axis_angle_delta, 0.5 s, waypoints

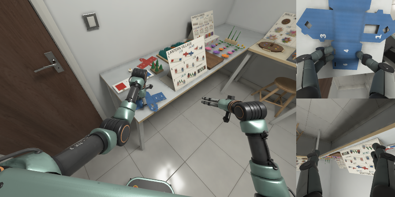R 581 -330 133, 73 0 -68, 0 100 0, 126, tips 0 -75 146, 12 74 147, -12 74 147. L 611 116 20, 0 0 -100, -84 -54 0, 56, tips 0 36 142, 12 -37 143, -12 -37 143. Base. Camera 131 9 645, 64 8 -77, 13 -99 0

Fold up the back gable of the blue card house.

right position: 0.0 0.0 0.0; rotation: 0.95 0.29 -0.08 0.1; thumb: 0.0 0.0 0.0; index: 0.0 0.0 0.0; middle: 0.0 0.0 0.0
left position: 0.1 -0.1 4.1; rotation: 0.35 -0.93 -0.10 0.1; gripper: 4.1; thumb: 0.0 -0.8 -0.2; index: 0.0 0.5 -0.1; middle: 0.0 0.5 -0.1
base: 0.0 0.0 0.0
